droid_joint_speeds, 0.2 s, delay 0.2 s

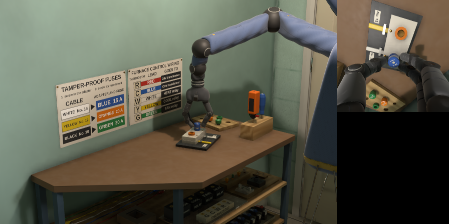R joints 107 11 -108 95 -74 15 143, 754 82 83, -1 0 -100, 86 50 -1, 32, tips 0 -28 177, 15 27 178, -15 26 178. Torso joints 637. Camera -669 1781 808, 66 -69 -29, -73 -69 -1

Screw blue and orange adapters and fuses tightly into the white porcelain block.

[0.12, -0.05, -0.20, 0.00, 0.19, 0.12, -1.83, 0.78, 0.000, 0.000, 0.000, 0.000, 0.000, 0.000, 0.000, 0.000, 0.000, 0.002]
